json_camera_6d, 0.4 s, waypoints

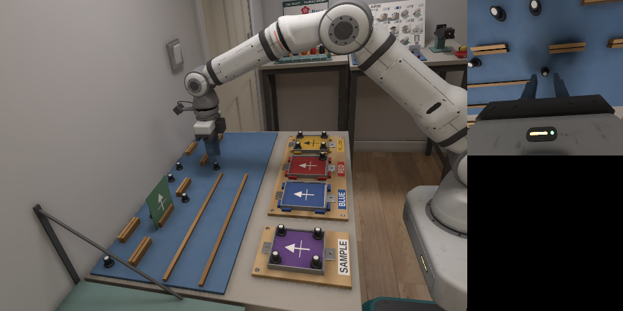R -57 -2 946, 13 86 49, 26 -50 82, 32. Base. Camera 506, -13 -86 -48
{"arm": {"position": [-0.057, -0.002, 0.946], "rotation": [-0.957, -0.022, 0.290, 0.261, -0.502, 0.825], "gripper": 0.032}, "base": [0.000, 0.000, 0.000]}

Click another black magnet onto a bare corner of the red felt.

{"arm": {"position": [-0.054, 0.022, 0.959], "rotation": [-0.957, -0.022, 0.289, 0.261, -0.502, 0.825], "gripper": 0.032}, "base": [0.000, 0.000, 0.000]}
